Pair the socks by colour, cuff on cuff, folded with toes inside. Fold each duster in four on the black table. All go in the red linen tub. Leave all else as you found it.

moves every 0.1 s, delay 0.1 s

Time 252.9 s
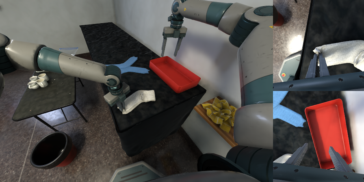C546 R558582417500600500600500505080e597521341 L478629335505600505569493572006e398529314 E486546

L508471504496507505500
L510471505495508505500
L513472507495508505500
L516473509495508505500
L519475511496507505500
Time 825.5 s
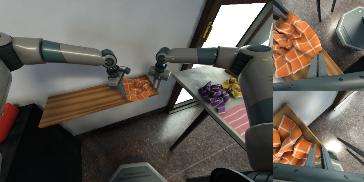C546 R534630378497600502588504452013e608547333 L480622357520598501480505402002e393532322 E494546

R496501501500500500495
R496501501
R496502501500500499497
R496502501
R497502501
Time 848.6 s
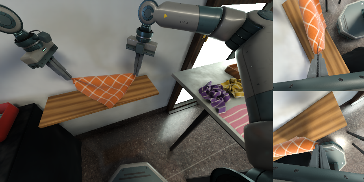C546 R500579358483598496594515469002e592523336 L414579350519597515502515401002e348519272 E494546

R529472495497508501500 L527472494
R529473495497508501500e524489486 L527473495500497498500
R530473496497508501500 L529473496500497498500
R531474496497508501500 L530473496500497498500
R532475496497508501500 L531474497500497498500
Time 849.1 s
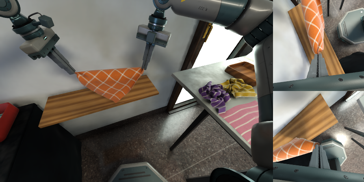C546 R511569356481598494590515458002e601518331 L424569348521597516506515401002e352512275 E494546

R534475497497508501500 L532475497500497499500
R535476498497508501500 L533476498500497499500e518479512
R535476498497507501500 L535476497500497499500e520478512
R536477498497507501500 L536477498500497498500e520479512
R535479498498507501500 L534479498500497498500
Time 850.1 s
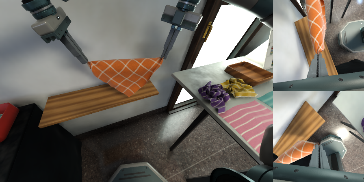C546 R531555355477597492581515444002e617516320 L444555347522596517513514402002e363499282 E494546

hold
hold
B500500501
B500500506
B501501513
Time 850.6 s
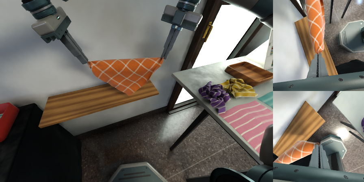C546 R531555355477597491581514443002e617516320 L444555347523596517513514402002e363499282 E494546

B501502520
B501503527
B501503535
B502503542
B502504549
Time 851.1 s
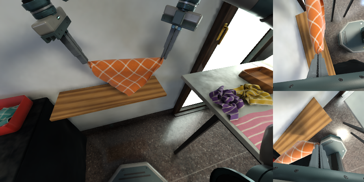C546 R531555355477597491581514443002e619516318 L444555347523596517513514402002e365499284 E494546

B502505555
B503505561
B503505566
B503506571
B503506575
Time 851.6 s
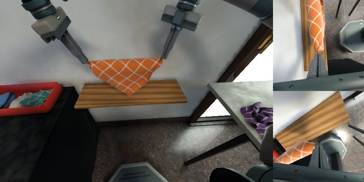C546 R531555355477597491581514443002e620516317 L444555347523596517513514402002e365499285 E494546

B503507579
B503507582
B503507584
B503507586
B503508588
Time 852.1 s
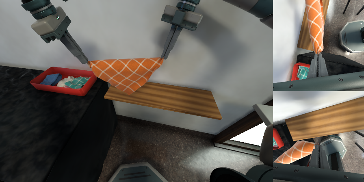C546 R531555355477597491581514443002e617516320 L444555347523596517513514402002e363499282 E494546

B504507588
B504507588
B503507588
B503508586
B503507584
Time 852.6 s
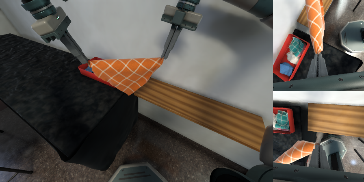C546 R531555355477597491581514443002e620516316 L444555347523596517513514402002e366499286 E494546

B503507581
B503506579
B503506575
B503506570
B503506565
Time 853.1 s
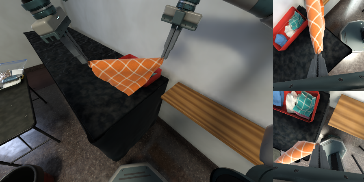C546 R531555355477597491581514443002e620516317 L444555347523596517513514402002e365499285 E494546

B503505559
B502504554
B502504547
B502503541
B501503534
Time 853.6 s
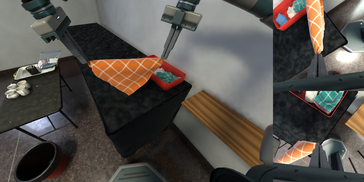C546 R531555355477597491581514443002e617516320 L444555347523596517513514402002e363499282 E494546

B501502527
B501502519
B501501512
hold
hold
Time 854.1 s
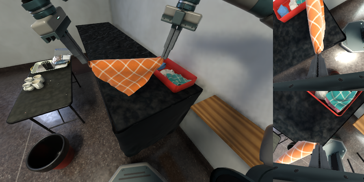C546 R532555355477597491581514443002e617516320 L444555347523596517513514402002e364499282 E494546

hold
hold
hold
hold
R507500485 L507500486
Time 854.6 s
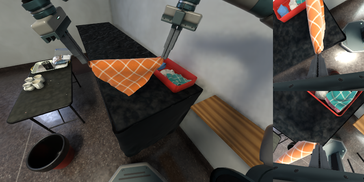C546 R531555355477597491581514443002e617516320 L444555347523596517513514402002e363499282 E494546

R514500471500500499500 L515500474499501500500
R520501460 L520501464
R522502457499500499500 L522502462498501500500e502493496
R520504460498500498500 L520504464498501500500e502493496
R518505465 L518506469498502500500e503494498
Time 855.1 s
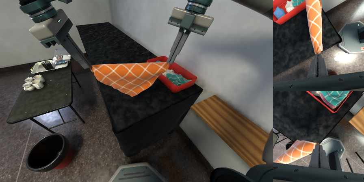C546 R536555346477597492581514443002e624517316 L449555339523596516512514402002e363498280 E494546

R515506470498500498500 L515507474498502499500e502496499
R513507475 L512507478498502499500e502498501
R510508481499501498500 L509508482
R507509487 L507509487498501500500
R504511493498500498500 L504512493497501500500
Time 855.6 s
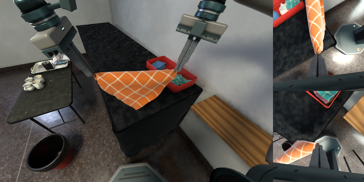C546 R542559334480597490581511442002e630518310 L455559328524596513510511401002e364496279 E494546

R502514497498499498500 L502514497497501500500
R501519501498499497500 L500519501497501500500
R500522503e496506506 L499522503497501499500
R499525505499500497500 L499525504497501499500
R499526506499499497500 L499526506497501499500
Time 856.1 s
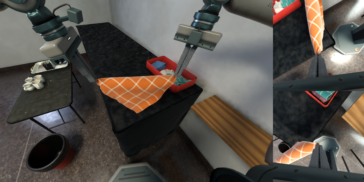C546 R543564334482598488581508442002e631521311 L456564328524597509509508401002e364499282 E494546

R499526508499499497500 L499526508497501500500
R499526511500498497500 L499526511497501501500e505511515
R499526515501497496500 L499526514
R499525518501496496500 L498526518497500502500
R498525521501496496500 L498526522497500502500
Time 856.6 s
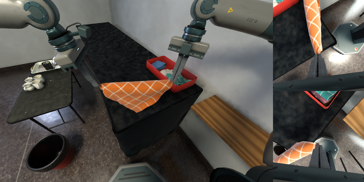C546 R543576338487598487583503444002e629524314 L455576332524597505507503400002e365503287 E494546

R498526524501497496500e485507515 L497526525
R498527527502497495500 L498526527497501501500
R498527528502497495500 L498526528497501501500
R497526529502496495500 L498526529
R498526529502496496500 L497526529498501501500e514515522
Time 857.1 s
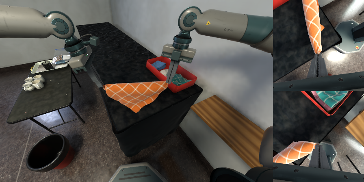C546 R542586348494599487586499448002e623527320 L455586342522598500506498400002e369509295 E494546

R498526529502496496500 L498526528498500502500
R498526527502496496500 L498526527498500502500
R498526526502496497500 L498526526498500502500
R498525525503496498500 L498525525499500502500
R498525524503495498500 L497525524500500502500
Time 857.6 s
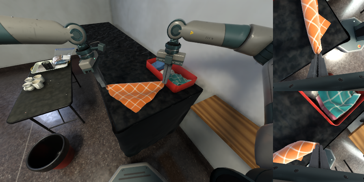C546 R541596359499599488588495453002e617532326 L454596353520598496506495400002e374515303 E494546

R498524524503495499500 L498525524500500503500
R498525523503494499500 L498525524501500503500e516514518
R498525523503495499500 L498525524500500503500e517513518
R498525523503495499500 L498524523501500503500e517513517
R498524523503495499500 L498524523e517515517
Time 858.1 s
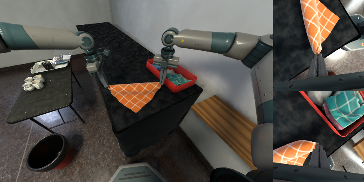C546 R540606368501600491591495458002e612537329 L453606362517598496506494400002e379520310 E494546

R498524523503494499500 L498524523501500503500
R499524523504494499500 L498524523
R499524523504495499500 L498524523500500503500
R499524523503495499500e486509508 L498524523500500503500
R498524523503495499500e484511509 L498524522500500503500
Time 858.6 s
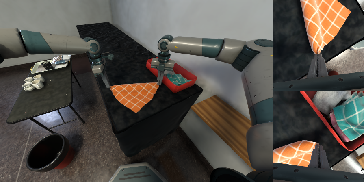C546 R540616378503600496594495465002e608542332 L453616372513599495506495400002e385526316 E494546

R499522522503495499500 L498523521
R499516515503496499500 L499516515501500502500
hold
R500502503
L500500500
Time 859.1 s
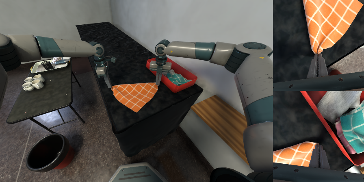C546 R540623385505600499595495470002e604545334 L452623379510599495506495400002e391531320 E494546

hold
hold
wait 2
R499499499
R498499499 L499498499
hold
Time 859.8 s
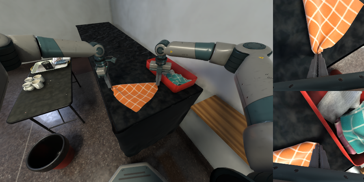C546 R539623385505600499595495470002e604545335 L452624379510599496506495400002e391531320 E494546

hold
hold
hold
L499500500500500500508
L497501501500500500518
L496501501
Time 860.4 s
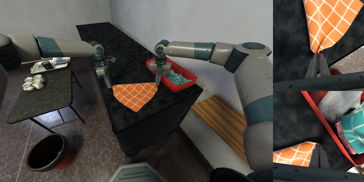C546 R539623385505600499595495470002e604545335 L452623379510599496506495400009e391531320 E494546

L496500501500500500510
L497500499
L497498498
L496491497501500500500
L495481496502499500500e495489495
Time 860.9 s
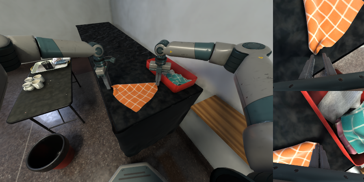C546 R539623385505600499595495470002e604545335 L451624380510599496506495400030e390532320 E494546

L494468493503499500500e492480491
L493459491503499500503e490475488
L494459490503500500500e491476488
L497464490503500500500
R500499499 L503476488502500501500
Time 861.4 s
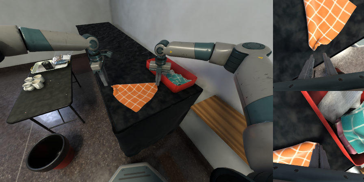C546 R539624385505600499595495470002e604545335 L448613378510599499507498400033e387525316 E494546

L510487485501500502500
L520495478500500503500
L529498472500500503500
L537500465e517487505
L544500460501500502500
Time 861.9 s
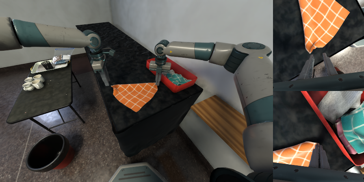C546 R539623385505600499595495470002e604545335 L453607371508600501507500400033e387519314 E494546

L549501455500500502500
L553501452500500503500
L554502451e538485512
L553502451500499503500
L551502453
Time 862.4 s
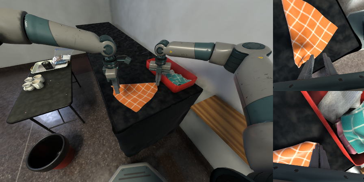C546 R539623385505600499595495470002e603545335 L471608355504600502507501400033e397512317 E494546

L547503456500500502500
L541503463500500502500
L534503469500500502500
L527505475e531495506
L522508480e526499506
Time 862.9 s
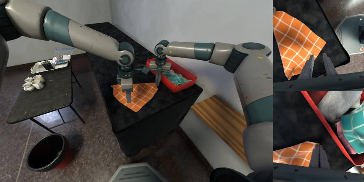C546 R539624385505600499595495470002e603545335 L490610338500600502508502400033e413507321 E494546

L518512483
L515517486
L512520488
L510521491
L506515494
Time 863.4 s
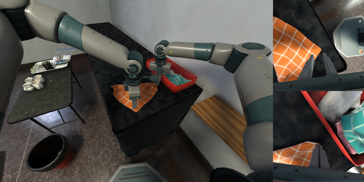C546 R539624385505600499595495470002e603546335 L497616332500600502508502400033e422508323 E494546

hold
hold
hold
hold
L500506499
L501512499
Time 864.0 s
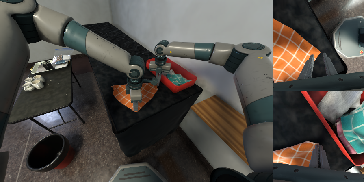C546 R539624385505600499595495470002e603545335 L498619331500600502508502400033e424510324 E494546

L501516499
L501517500
L501516500
L501515499
L500514499e506510504
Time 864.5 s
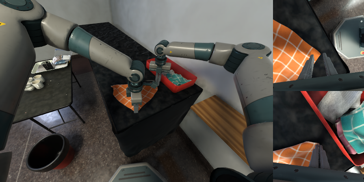C546 R539624385505600499595495470002e603545335 L499624331500600502508502400033e425514326 E494546

L500514499e505508503
L499512499e504507503
L499509499e503508503
L499505499
hold
